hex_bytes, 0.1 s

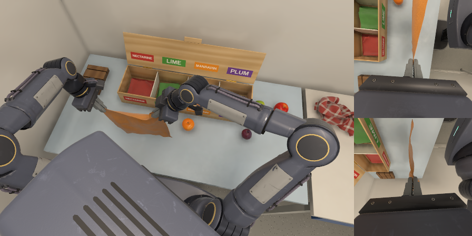R -79 693 347, -57 82 7, -8 3 -100, 2. L -286 724 386, 27 96 -5, -19 0 -98, 2. Base. Camera 1003, 0 90 43, 100 0 0

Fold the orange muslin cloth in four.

7FA7FF81E8217D2845FFF7E07FE7B67FA790817FF7800800800
